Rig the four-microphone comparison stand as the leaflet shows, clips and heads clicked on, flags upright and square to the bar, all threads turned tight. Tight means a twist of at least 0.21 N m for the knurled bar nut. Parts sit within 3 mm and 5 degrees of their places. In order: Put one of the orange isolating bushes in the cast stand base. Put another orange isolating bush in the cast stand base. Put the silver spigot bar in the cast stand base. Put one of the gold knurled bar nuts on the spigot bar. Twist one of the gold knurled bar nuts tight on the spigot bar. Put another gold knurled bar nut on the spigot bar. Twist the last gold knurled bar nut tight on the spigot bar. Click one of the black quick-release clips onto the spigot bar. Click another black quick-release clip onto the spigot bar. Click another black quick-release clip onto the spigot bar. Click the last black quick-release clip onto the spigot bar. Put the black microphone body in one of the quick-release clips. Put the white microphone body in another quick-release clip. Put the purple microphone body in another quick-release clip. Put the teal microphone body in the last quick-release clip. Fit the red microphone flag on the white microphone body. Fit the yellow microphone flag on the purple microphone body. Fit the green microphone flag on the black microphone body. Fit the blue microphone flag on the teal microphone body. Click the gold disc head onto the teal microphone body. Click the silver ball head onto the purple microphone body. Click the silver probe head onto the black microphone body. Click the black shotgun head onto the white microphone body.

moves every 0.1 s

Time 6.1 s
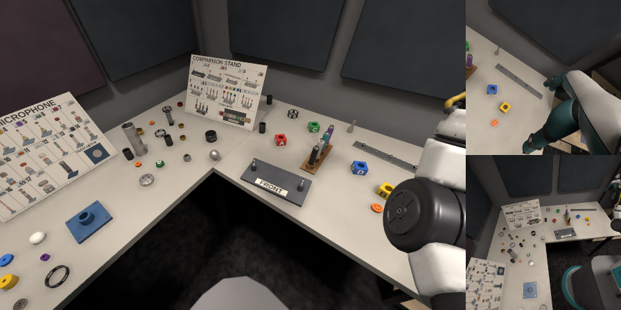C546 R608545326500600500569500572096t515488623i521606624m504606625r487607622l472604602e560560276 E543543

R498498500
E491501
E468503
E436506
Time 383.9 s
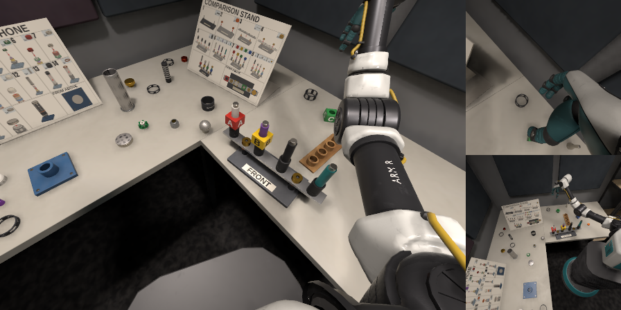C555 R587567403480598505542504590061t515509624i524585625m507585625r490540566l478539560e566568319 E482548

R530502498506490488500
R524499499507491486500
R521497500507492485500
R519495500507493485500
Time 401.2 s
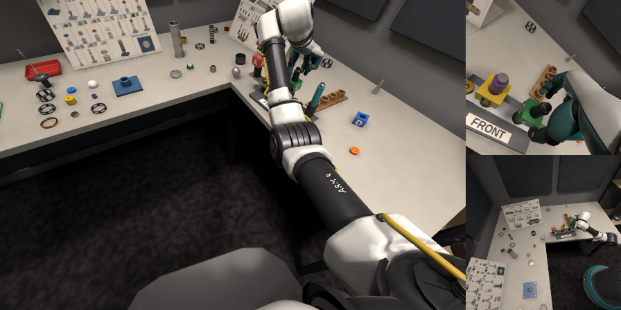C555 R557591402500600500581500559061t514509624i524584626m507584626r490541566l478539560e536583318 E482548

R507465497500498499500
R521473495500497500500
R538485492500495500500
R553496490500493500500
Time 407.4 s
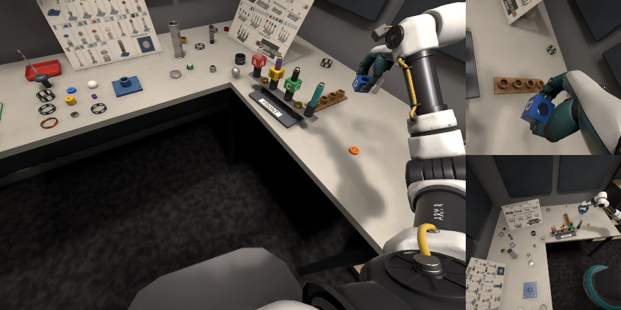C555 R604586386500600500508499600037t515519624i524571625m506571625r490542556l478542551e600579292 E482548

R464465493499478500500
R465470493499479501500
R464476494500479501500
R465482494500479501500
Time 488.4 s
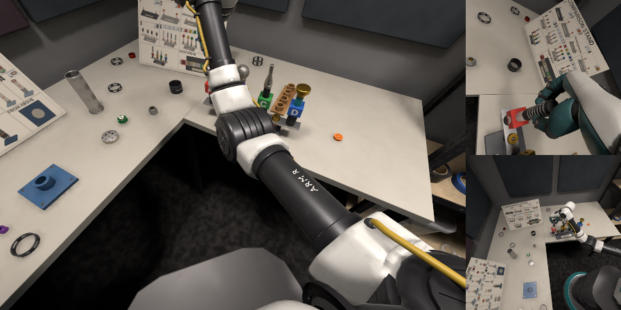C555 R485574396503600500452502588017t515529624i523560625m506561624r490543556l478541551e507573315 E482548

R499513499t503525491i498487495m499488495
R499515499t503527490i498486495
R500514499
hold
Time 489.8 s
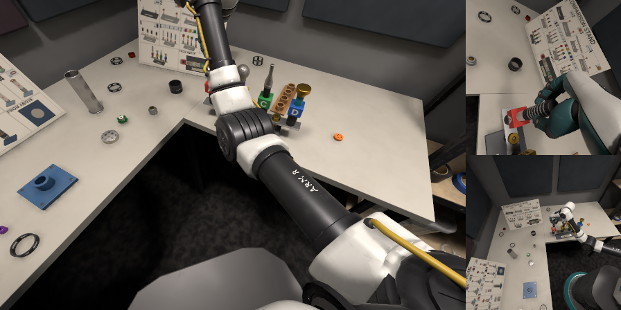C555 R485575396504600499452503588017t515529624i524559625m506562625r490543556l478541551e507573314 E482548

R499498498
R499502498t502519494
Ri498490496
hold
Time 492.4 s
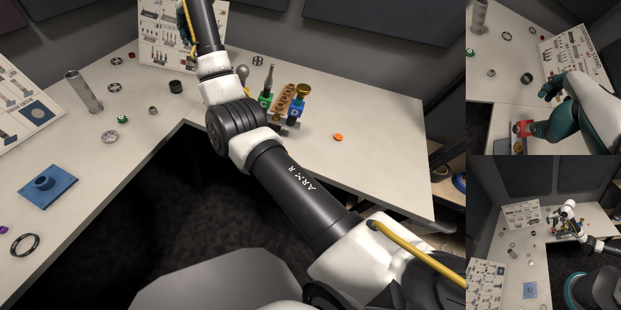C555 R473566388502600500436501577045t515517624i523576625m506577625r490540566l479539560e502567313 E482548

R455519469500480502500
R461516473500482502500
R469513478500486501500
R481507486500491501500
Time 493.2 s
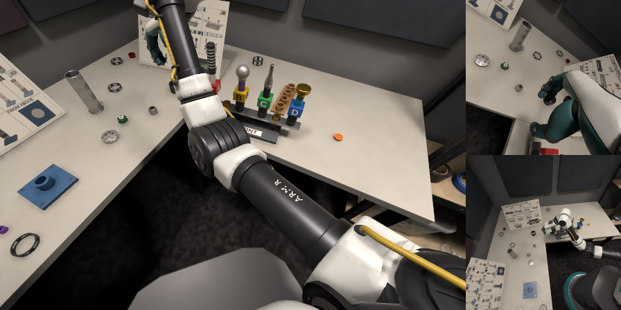C555 R457573378500600500419500559045t515517624i523576625m506577625r490540566l479539560e495573307 E482548

hold
hold
hold
hold
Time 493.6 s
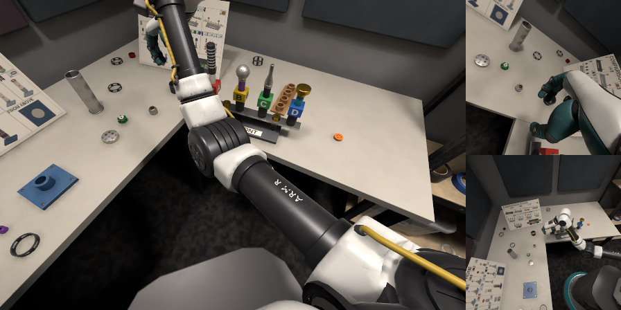C555 R457573378500600500419500559045t515517624i523576625m506577625r490540566l479539560e495573307 E482548

hold
hold
hold
hold
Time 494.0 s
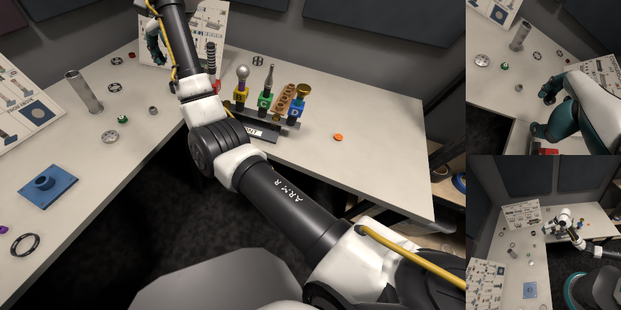C555 R457573378500600500419500559045t515517624i523576625m506577625r490540566l479539560e495573307 E482548

done
